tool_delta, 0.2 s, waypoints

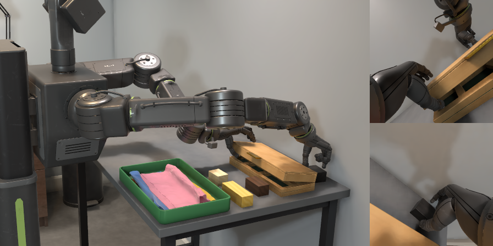R 399 573 1476, 4 100 1, 92 -4 38, 31, tips 13 9 104, 13 69 105, 5 36 62, -8 34 56, -18 33 50. L 196 551 1579, 56 79 27, -71 62 -34, 60, tips 12 -3 104, 17 -76 106, 3 -76 105, -11 -76 102, -23 -78 91. Base. Camera 1412, 0 29 96, 100 -2 0

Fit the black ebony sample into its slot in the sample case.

R500500510500500499501t500499500i500500500m500500500r500500500l500500500 L500500500500500500499t500500500i500500500m500501500r500500500l500500500 B501500500
